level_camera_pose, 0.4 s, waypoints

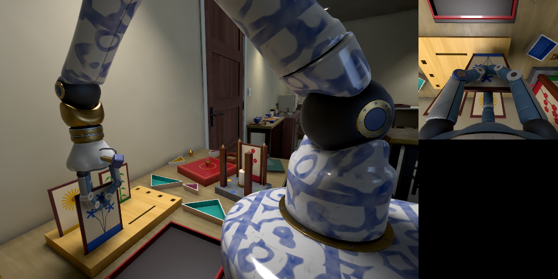R -259 232 387, 0 100 0, -86 0 -51, 1, tips 0 -6 146, 6 3 146, -10 6 146. Base. Camera 364, -1 23 97, 100 3 0
R435558347500600500414500449001t500500500i500500500m500500500 B500500500

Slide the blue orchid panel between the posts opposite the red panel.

R442541351500600501408501461010t500515491i481489486m522487486
